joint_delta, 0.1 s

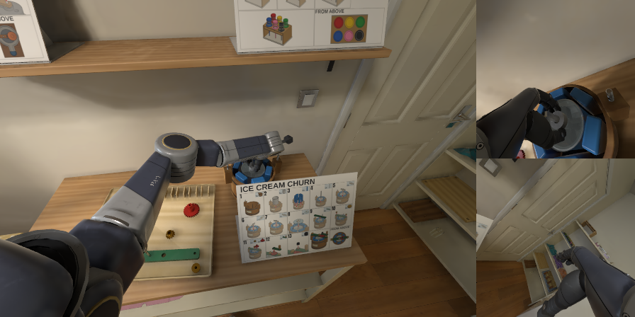R joints 105 84 -59 139 58 -85 43, 357 -402 1279, 26 -33 -91, 89 -29 36, 96, tips 15 -12 123, 21 106 124, 4 106 125, -13 107 122, -28 104 102. L joints 3 79 -101 41 53 -74 95, 677 116 1008, -1 -1 -100, -71 -70 1, 32, tips 15 -23 124, 24 -69 125, 7 -70 125, -10 -43 56, -22 -42 51. Torso joints 733. Base. Camera 113 21 1599, 69 20 -69, 28 -96 0

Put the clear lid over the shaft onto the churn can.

L500500501499501500499506t500503500i500496500m500496500r500501500l501501501 B500500500
